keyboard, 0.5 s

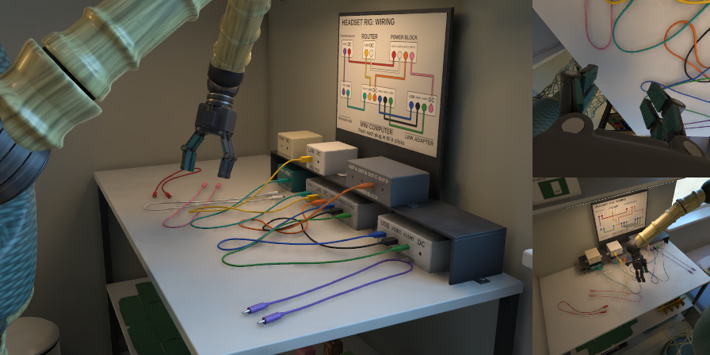R -140 316 1263, -21 94 -27, 94 11 -34, 80. Camera 464, 0 26 97, 100 1 0

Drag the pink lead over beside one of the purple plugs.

> a19 f6 w31 q4 l1
